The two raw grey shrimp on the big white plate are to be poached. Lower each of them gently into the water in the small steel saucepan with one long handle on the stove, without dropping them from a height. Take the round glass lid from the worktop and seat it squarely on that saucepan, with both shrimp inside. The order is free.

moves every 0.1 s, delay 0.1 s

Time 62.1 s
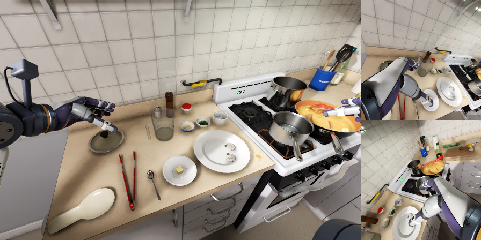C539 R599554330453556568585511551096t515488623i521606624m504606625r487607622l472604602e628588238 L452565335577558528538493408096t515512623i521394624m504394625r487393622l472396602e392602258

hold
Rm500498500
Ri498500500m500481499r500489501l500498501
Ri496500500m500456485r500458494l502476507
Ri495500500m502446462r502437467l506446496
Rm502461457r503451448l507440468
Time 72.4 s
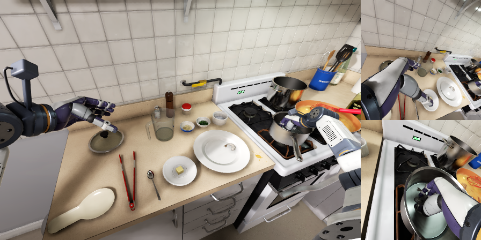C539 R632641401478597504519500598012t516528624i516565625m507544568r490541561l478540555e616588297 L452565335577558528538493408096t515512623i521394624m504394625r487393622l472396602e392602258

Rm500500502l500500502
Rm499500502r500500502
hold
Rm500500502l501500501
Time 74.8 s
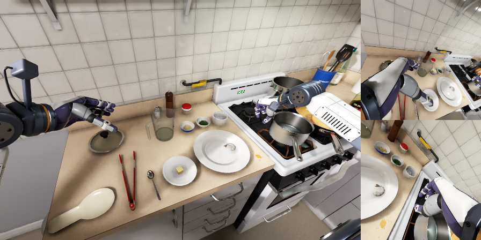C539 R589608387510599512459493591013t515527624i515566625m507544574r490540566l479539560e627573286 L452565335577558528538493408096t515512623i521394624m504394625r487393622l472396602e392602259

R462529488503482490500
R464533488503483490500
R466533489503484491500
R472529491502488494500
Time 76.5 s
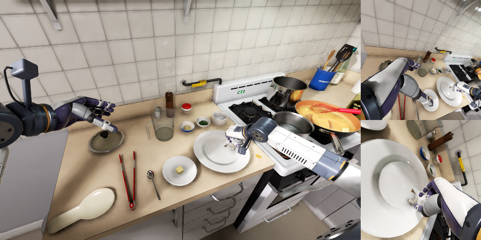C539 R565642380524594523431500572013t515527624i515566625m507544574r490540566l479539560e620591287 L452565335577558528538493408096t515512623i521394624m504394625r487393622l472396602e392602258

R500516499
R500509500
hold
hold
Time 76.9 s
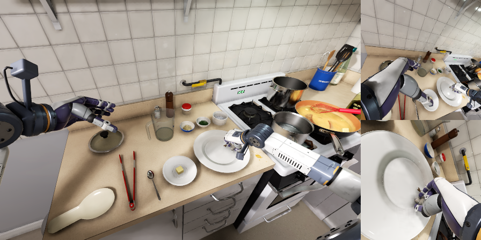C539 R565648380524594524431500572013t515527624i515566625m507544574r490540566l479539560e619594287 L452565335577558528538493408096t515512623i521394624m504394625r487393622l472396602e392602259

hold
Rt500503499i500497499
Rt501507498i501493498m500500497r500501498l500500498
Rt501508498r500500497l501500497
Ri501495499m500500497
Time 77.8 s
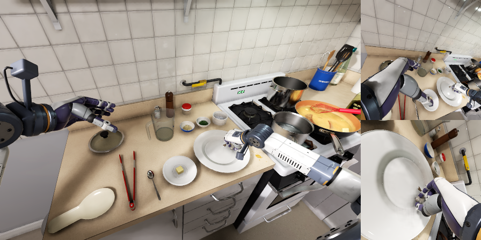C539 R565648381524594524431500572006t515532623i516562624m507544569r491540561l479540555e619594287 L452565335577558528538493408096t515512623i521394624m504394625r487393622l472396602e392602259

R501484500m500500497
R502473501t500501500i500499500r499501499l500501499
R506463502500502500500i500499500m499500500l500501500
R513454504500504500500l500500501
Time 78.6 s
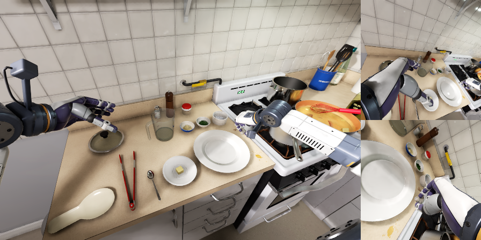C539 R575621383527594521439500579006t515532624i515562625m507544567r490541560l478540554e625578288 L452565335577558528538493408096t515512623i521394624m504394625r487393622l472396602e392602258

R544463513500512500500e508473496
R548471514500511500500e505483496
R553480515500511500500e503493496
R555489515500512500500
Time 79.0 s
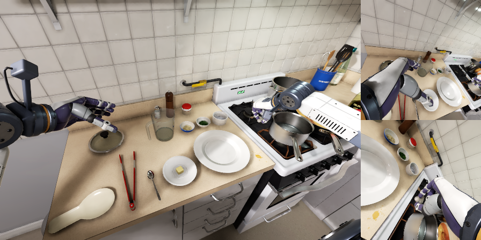C539 R593608388530594516452500588006t515532624i516561625m507544568r490541560l478540554e628568287 L452565335577558528538493408096t515512623i521394624m504394625r487393622l472396602e392602258

R557495516500512500500
R558499516500512499500
R558500516500512499500t500504499i500496499
R558501516500512499500t500505499m500500499r500500499
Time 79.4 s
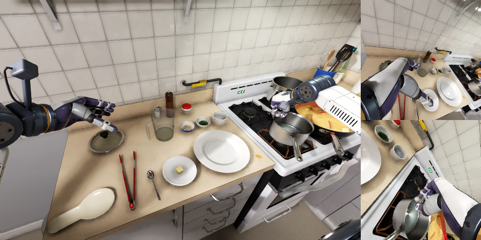C539 R615606394532594511467500595006t515532624i516561625m507544568r490541560l478540554e628566287 L452565335577558528538493408096t515512623i521394624m504394625r487393622l472396602e392602258

R557503516500511499500t500506499i500495499l500501499
R555507516500510500500t501506499i501494499m500501498r500501498
R547512514500508500500m500501498l500501498
R536513511
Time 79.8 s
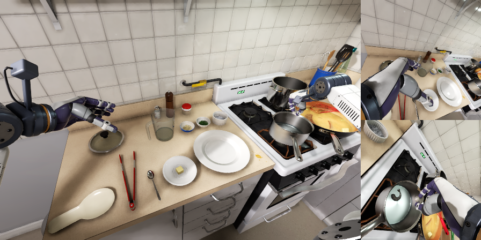C539 R638607400532594506482500598005t515533624i516561625m507544566r490542559l478541553e625569292 L452565335577558528538493408096t515512623i521394624m504394625r487393622l472396602e392602258

R521510506500502499500t501506498i501493498r500500499
R509505502
hold
R499500500501500499500t501504499i500496499
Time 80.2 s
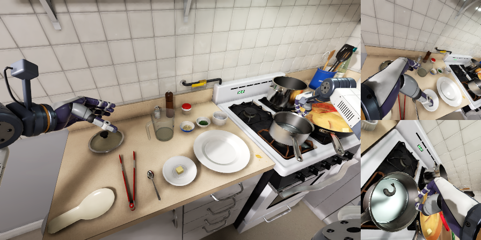C539 R646611402533594505484500599005t515533624i516561625m507545565r490542558l478541552e622573297 L452565335577558528538493408096t515512623i521394624m504394625r487393622l472396602e392602258

Rm500500501r500500501l501499501
Rm500499502r500499502l501499502
R500501500
R500508500m500500502
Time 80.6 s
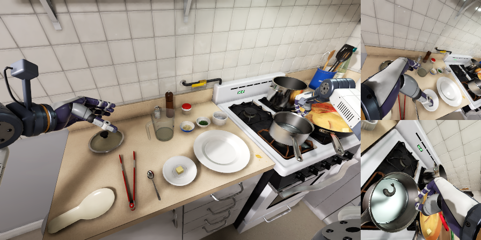C539 R645611402533594505485500599005t515533624i515561625m507544566r490541559l479540554e622573296 L452565335577558528538493408096t515512623i521394624m504394625r487393622l472396602e392602258

R500518500
R499531500
R499539501
R500543500
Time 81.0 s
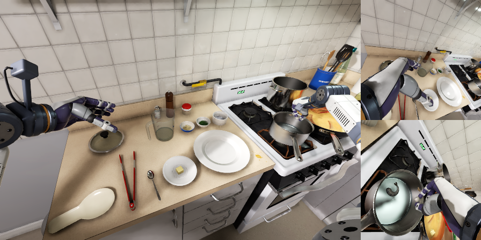C539 R645619402533594505484500599005t515532624i515561625m507544568r490541560l479540554e621576296 L452565335577558528538493408096t515512623i521394624m504394625r487393622l472396602e392602259

R500541500
R500532500
R500524500
R500517500
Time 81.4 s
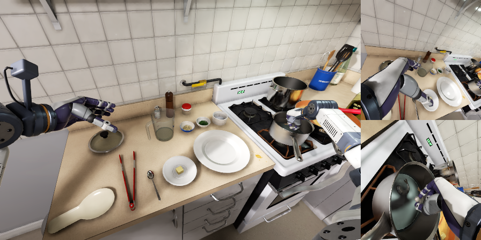C539 R645634402533594505485500599005t515532624i515561625m507544568r490541560l479540554e619582296 L452565335577558528538493408096t515512623i521394624m504394625r487393622l472396602e392602258

R499515500
R500513500
R500512500t500503500i501497499r500500501l500500501
R500508500t500501500i500499500r500500501l500500501
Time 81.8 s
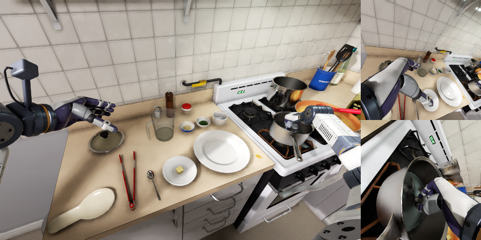C539 R645640402533594505485500599005t515532624i515561625m507544568r490541560l479540554e617585297 L452565335577558528538493408096t515512623i521394624m504394625r487393622l472396602e392602258

Rt500499500i500501500r500500499l500500499
Rt500497500i499503500r500500499l500500499
Rt500497500i499503500
hold
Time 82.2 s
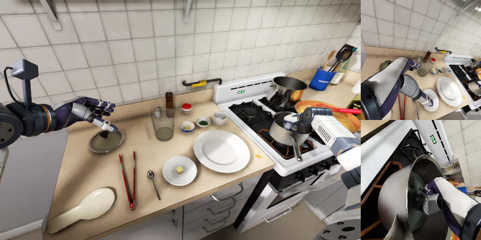C539 R645641402534594506485500599009t515530624i515563625m507544568r490541559l478540554e616586297 L452565335577558528538493408096t515512623i521394624m504394625r487393622l472396602e392602258

Ri500503500m500500502r500500502l501499502
Rt500499500i500502500m500499504r500500503l501499504
Rr500500504
Rt500499500m499499503l500500503
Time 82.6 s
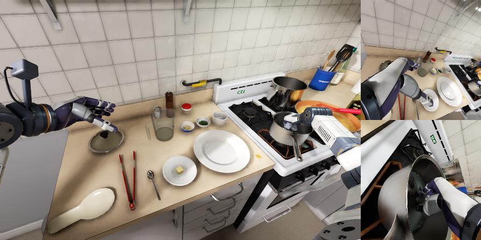C539 R645641402533594505485500599012t515528624i515566625m507544571r490541562l479539557e616586297 L452565335577558528538493408096t515512623i521394624m504394625r487393622l472396602e392602258

Rm499500502r500500502
Rm500500502r500500502l500500502
hold
Rr500499501
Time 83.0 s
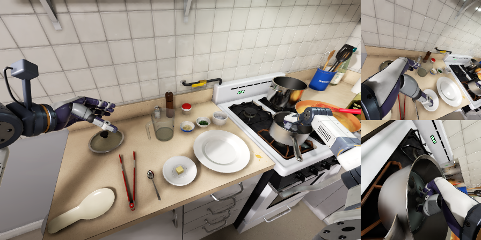C539 R645641402534594505485500599012t515528624i515566626m506543573r490541565l479539559e616586297 L452565335577558528538493408096t515512623i521394624m504394625r487393622l472396602e392602258

hold
hold
R500493500
R500485500
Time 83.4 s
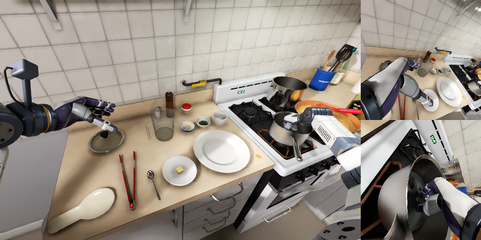C539 R645641402533594505485500599012t515528624i515566626m507543574r490540566l479539560e616586297 L452565335577558528538493408096t515512623i521394624m504394625r487393622l472396602e392602258

R500474500
R500466500
R500456500
R500448500
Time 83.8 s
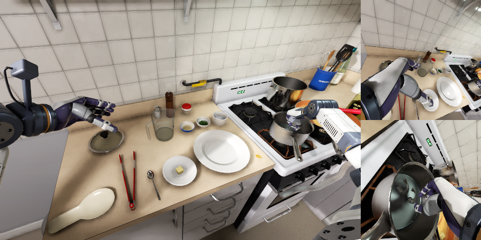C539 R645630402534594505485500599012t515528624i515566626m507543574r490540566l479539560e619582296 L452565335577558528538493408096t515512623i521394624m504394625r487393622l472396602e392602258

R498444498
R496446495e511473495
R492457489501500501500e517464485
R489468484502501502500e522441475
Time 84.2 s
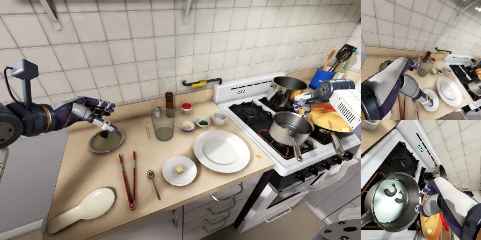C539 R644609401534594506485499599012t515528624i515566626m507543574r490540566l479539560e623573295 L452565335577558528538493408096t515512623i521394624m504394625r487393622l472396602e392602258

R483476481503500502500e517414475
R480483478503500503500
R476491474503500504500
R477496471504502505500
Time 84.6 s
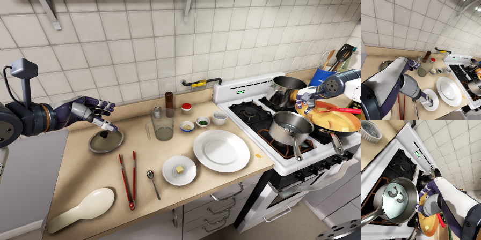C539 R637600394532594509485495599012t515528624i515566626m507543574r490540566l479539560e629543286 L452565335577558528538494408096t515512623i521394624m504394625r487393622l472396602e392602259

R474497466505502505500
R470497460506502505500
R466497456506501506500
R464498455506501506500
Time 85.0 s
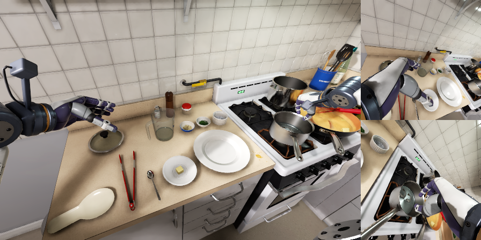C539 R626598379526595516488487598012t515528624i515566626m507543574r490540566l479539560e626522275 L452565335577558528538493408096t515512623i521394624m504394625r487393622l472396602e392601258

R464498456506501506500
R465498457506501506500
R466498459506501505500
R467498460505502505500
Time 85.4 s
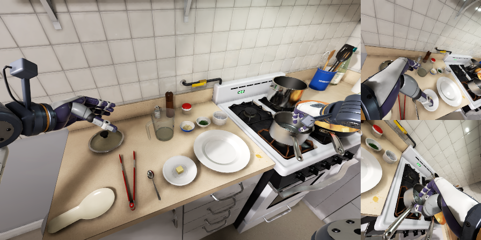C539 R612597362519595524490478597012t515528624i515566626m507543574r490540566l479539560e628519259 L452565335577558528538493408096t515512623i521394624m504394625r487393622l472396602e392601259

R472498467504501504500
R479498475503501503500
R488499487
R495500495
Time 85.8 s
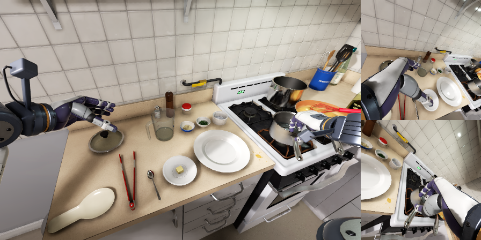C539 R602596350515594529493471596012t515528624i515566626m507543574r490540566l479539560e630524246 L452565335577557528538493408096t515512623i521394624m504394625r487393622l472396602e392601259

R500501500
hold
hold
hold
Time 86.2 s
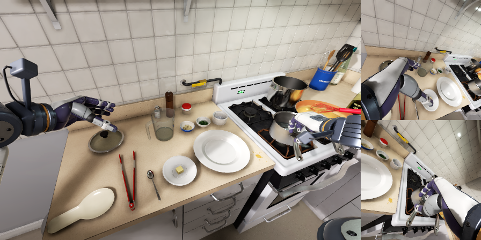C539 R601596349515595529493472596012t515528624i515566626m507543574r490540566l479539560e630524244 L452565335577558528538493408096t515512623i521394624m504394625r487393622l472396602e392601258

Li501500500r500505501
Lm501500500r500528499l501515506
Li502500500m502500500r501560478l505546502
Lr502557452l507562477
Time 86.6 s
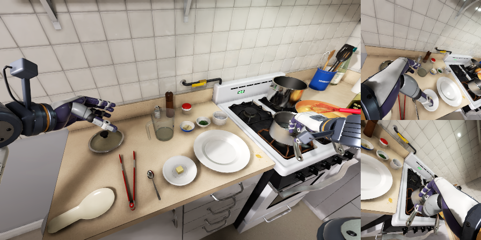C539 R601596349515595529493472596012t515528624i515566626m507543574r490540566l479539560e630524244 L452565335577558528538493408096t515512623i522395624m505394625r487414622l473406607e392601259

Lr505531448l505545454
Lr502506469l504516459
Lr500500490l501501482
Lr500500498l501500496
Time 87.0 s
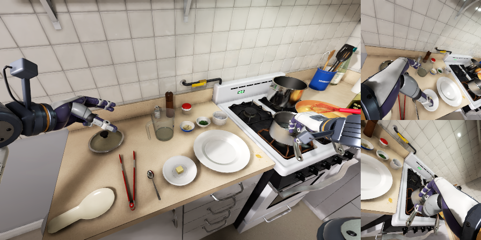C539 R601596350515595529493472596012t515528624i515566626m507543574r490540566l479539560e630524244 L452565335577558528538493408096t515512623i523394624m506394625r490460568l478462563e392601259

L498501503500500501500t500491501i500512501m500509500l500499497
L493505509500501504500t500488501i500515501m500512500r500500499
L487509516500501508500t500486501i501513500m500512500
L481514524500502513500t500488500i501510500m500512500
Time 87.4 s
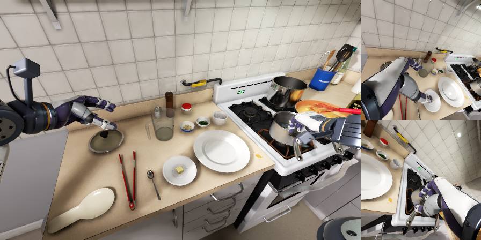C539 R601596350515595529493472596012t515528624i515566626m507543574r490540566l479539560e630524245 L450566337575560527538495407081t515502624i523408625m506404625r490460566l478461560e392601259

L477516530499503517500t500494500i500505500m500510500
L474518533499503519500t500495500i500504500m500505500
L474518533499503519500t500497500e498484510
L474520533500503520500t500488500i500506500m500504500r500500498l501500499e500486510
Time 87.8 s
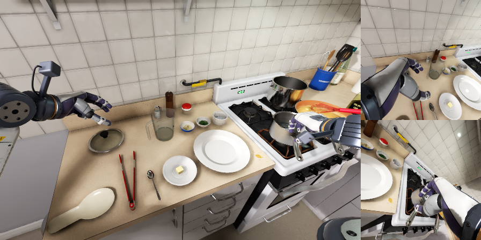C539 R601596349515595529493472596012t515528624i515566626m507543574r490540566l479539560e630524244 L441573349560576523534502406063t515493624i524415625m506414625r490460566l478461560e389595261

L475519533500503520500t500498500i500501500m500502500r499500500l501500500e502487511
L475520533500502520500i500499500r500500501
L476521532500502520500
L476524532500503520500t500502500
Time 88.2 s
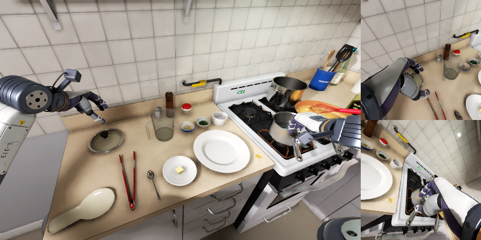C539 R601597350515595529493472596012t515528624i515566626m507543574r490540566l479539560e630524245 L430582362539590521529509405058t515489624i524417625m506416625r490460566l479461560e389589266

L477524531500503520500
L477525531500503520500
L478526531500503520500
L479528530500503520500e507488512
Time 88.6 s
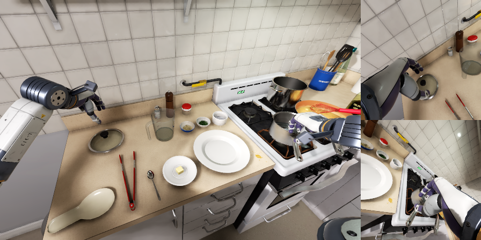C539 R601597350515595529493472596012t515528624i515566626m507543574r490540566l479539560e630524245 L419592374514597518521515403059t515490624i524416625m506416625r490460566l479461560e391584270

L480530529500503520500e503481511
L480531528500503520500e501475511
L480532527500503520500e504474512
L482533525500503519500e510481513
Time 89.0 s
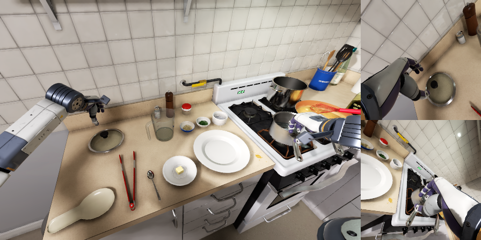C539 R601597350515595529493472596012t515528624i515566626m507543574r490540566l479539560e630524245 L410604386488598517511518402059t515490624i524416625m506416625r490460566l479461560e393577275

L484532522500503517500e514487514
L488527518501502513500e514491513
L492518513501501508500e512494511
L496509507501501504500e506496505
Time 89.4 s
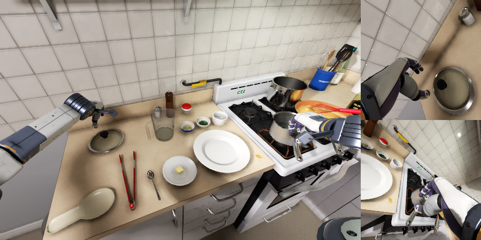C539 R601597349515595529493472596012t515528624i515566626m507543574r490540566l479539560e630524244 L403615394468593518504520402059t515490624i524416625m506416625r490460566l479461560e397571281

Le502499502
hold
hold
hold
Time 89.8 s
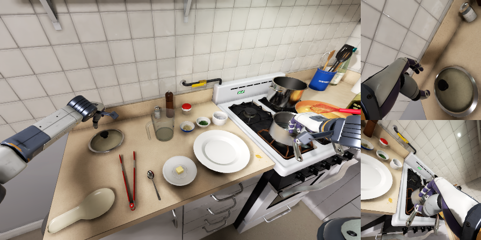C539 R601597350515595529493472596012t515528624i515566626m507543574r490540566l479539560e630524245 L402617395466592518503520402059t515490624i524416625m506416625r490460566l479461560e399570282

hold
L501510500
L501521499
L501535499
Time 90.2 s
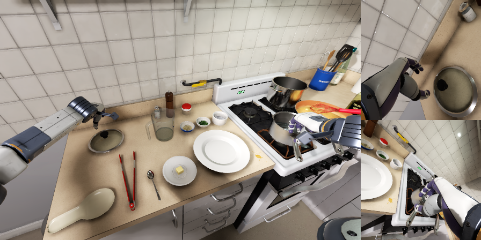C539 R601597350515595529493472596012t515528624i515566626m507543574r490540566l479539560e630524245 L402619395466592518503520402059t515490624i524416625m506416625r490460566l479461560e399570282

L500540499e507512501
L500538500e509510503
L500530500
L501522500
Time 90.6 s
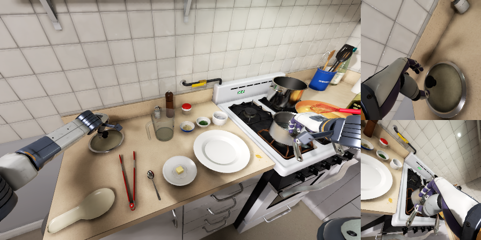C539 R601597349515595529493472596012t515528624i515566626m507543574r490540566l479539560e630524244 L402633395466592518503520402059t515490624i524416625m506416625r490460566l479461560e402575283

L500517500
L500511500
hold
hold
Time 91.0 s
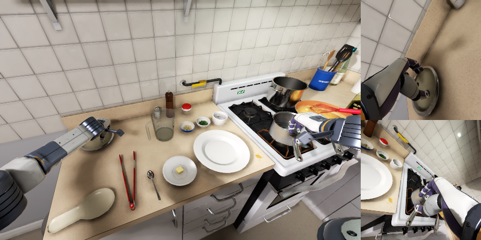C539 R601597350515595529493472596012t515528624i515566626m507543574r490540566l479539560e630524245 L402639395466592518503521402059t515490624i524416625m506416625r490460566l479461560e405579283

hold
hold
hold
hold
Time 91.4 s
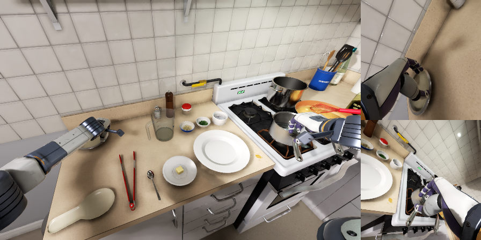C539 R601597350515595529493472596012t515528624i515566626m507543574r490540566l479539560e630524245 L402639395466592518503521402059t515490624i524416625m506416625r490460566l479461560e405579283

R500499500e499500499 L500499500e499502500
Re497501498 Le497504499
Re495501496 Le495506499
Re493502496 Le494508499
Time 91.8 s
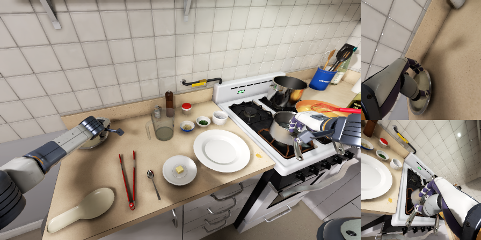C539 R601595349515595529493472596012t515528624i515566626m507543574r490540566l479539560e630523244 L402638395466592518503521402059t515490624i524416625m506416625r490460566l479461560e404578283

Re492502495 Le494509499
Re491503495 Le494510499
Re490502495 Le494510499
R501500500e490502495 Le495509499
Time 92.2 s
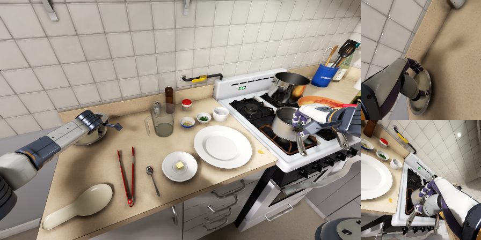C539 R601588349515595529493472596012t515528624i515566626m507543574r490540566l479539560e627516242 L402630395466592518503521402059t515490624i524416625m506416625r490460566l479461560e402574283

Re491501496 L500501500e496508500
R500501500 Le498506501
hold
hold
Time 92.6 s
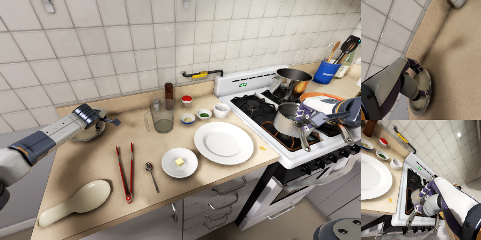C539 R601582349515595529493472596012t515528624i515566626m507543574r490540566l479539560e624511241 L402625395466592518503521402059t515490624i524416625m506416625r490460566l479461560e400571282

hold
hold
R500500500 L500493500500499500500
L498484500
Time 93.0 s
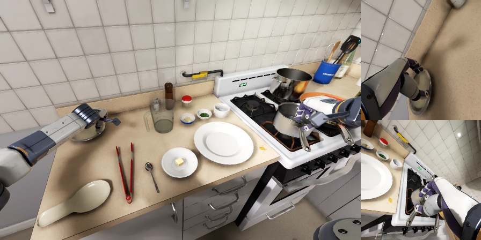C539 R601582349515595529493472596012t515528624i515566626m507543574r490540566l479539560e623511241 L402624395466592518503520402059t515490624i524416625m506416625r490460566l479461560e400572282

L489475502501498500500
L478474504501497501500
L465482508501496501500
L458494510501496501500
